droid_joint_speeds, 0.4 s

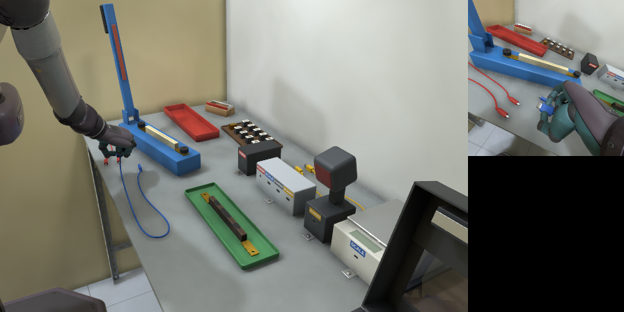R joints 61 66 39 138 -7 -32 -38, 376 16 62, -2 31 -95, 100 6 0, 5, tips 19 33 107, 18 61 108, 6 45 63, -10 43 56, -22 41 51. Torso joints 770. Base. Camera 239 -1046 583, 39 80 -46, 90 -43 0

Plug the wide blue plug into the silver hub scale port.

[0.18, -0.67, 0.32, 0.02, 0.48, 0.29, 0.37, 1.00, 0.000, 0.000, 0.000, 0.000, 0.000, 0.000, 0.000, 0.000, 0.000, 0.000, 0.000, 0.000, 0.000, 0.000, 0.000, 0.000, 0.000, 0.000, 0.000]
